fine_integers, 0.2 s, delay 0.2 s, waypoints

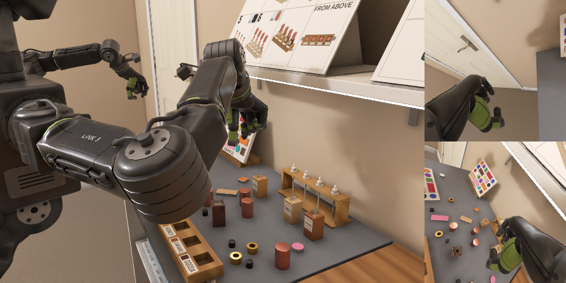R 412 -314 210, 0 0 -100, 91 42 0, 18, tips 17 24 106, 17 70 107, 6 43 74, -10 40 66, -22 39 59. L 479 375 213, 0 0 -100, -91 -42 0, 17, tips 17 -24 106, 17 -70 107, 6 -43 74, -10 -40 66, -21 -39 60. Base. Camera -55 -844 448, 56 77 -31, 80 -60 -4
41212,-31399,20996,-16924,-26419,-42,1757,1688,2418,10604,1689,7014,10725,614,4336,7372,-990,4033,6609,-2162,3891,5943,47930,37480,21260,-26471,16877,-54,1749,1705,-2418,10616,1702,-7005,10748,614,-4329,7442,-1019,-4047,6568,-2134,-3874,5997,0,0,0

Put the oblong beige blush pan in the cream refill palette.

41256,-31105,21092,-16812,-26425,22,1755,1682,2407,10603,1662,7015,10717,616,4310,7360,-993,4030,6568,-2141,3884,5945,47983,37783,21118,-26492,16886,-55,1765,1741,-2400,10661,1704,-7010,10744,612,-4376,7390,-1041,-4049,6587,-2105,-3879,6007,0,0,0
